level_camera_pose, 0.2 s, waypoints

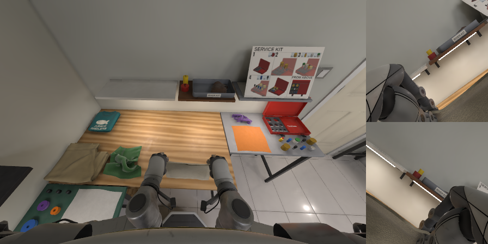R 129 554 237, -2 84 55, -3 -55 84, 0, tips 17 41 135, 26 54 136, 6 54 137, -11 52 132. L -86 553 248, 5 84 54, -7 54 -84, 0, tips 17 -42 135, 26 -53 135, 6 -52 136, -11 -51 132. Base. Head 0 48. Camera 836, 0 74 67, 100 0 0
R532638309498584555497445584000t500500500i500500500m500500500r500500500 L479638312505584554493554416000t500500500i500500500m500500500r500500500 B500500500 E500500

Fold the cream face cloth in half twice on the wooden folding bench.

R532639309498584555497445584000t507547473i491473486m499484491 L478639312505584554493554416000t507455474i491527485m500514491
